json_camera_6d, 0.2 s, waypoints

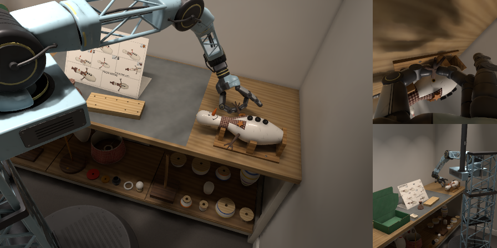R 249 -65 1342, 42 89 18, 90 -38 -24, 4, tips 0 -17 157, 30 98 175, 0 11 159, -30 99 175. Base. Camera 961, 10 -70 -71
{"arm": {"position": [0.249, -0.065, 1.342], "rotation": [0.149, -0.258, 0.955, 0.895, -0.375, -0.241], "gripper": 0.004, "thumb": [0.000, -0.017, 0.157], "index": [0.030, 0.098, 0.175], "middle": [0.000, 0.011, 0.159], "ring": [-0.030, 0.099, 0.175]}, "base": [0.000, 0.000, 0.000]}

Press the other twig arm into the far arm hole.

{"arm": {"position": [0.249, -0.063, 1.337], "rotation": [0.149, -0.258, 0.955, 0.895, -0.375, -0.241], "gripper": 0.000, "thumb": [0.000, -0.005, 0.151], "index": [0.030, 0.098, 0.175], "middle": [0.000, -0.008, 0.148], "ring": [-0.030, 0.099, 0.175]}, "base": [0.000, 0.000, 0.000]}
